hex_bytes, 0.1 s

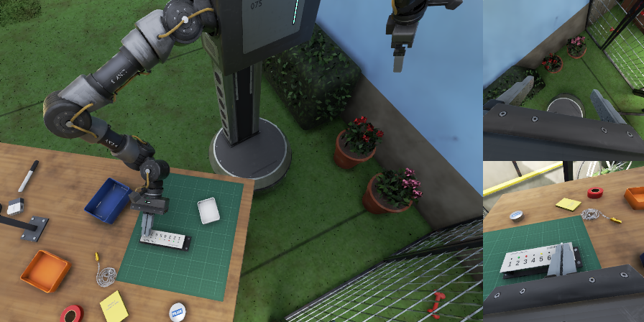R -341 832 164, -18 49 -85, -98 -7 17, 2. L 449 499 603, 41 91 7, -37 24 -90, 110. Base. Camera 883, -2 89 45, 100 3 0

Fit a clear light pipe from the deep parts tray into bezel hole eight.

7FC80580481B802834FFF800800800800800800000800800800
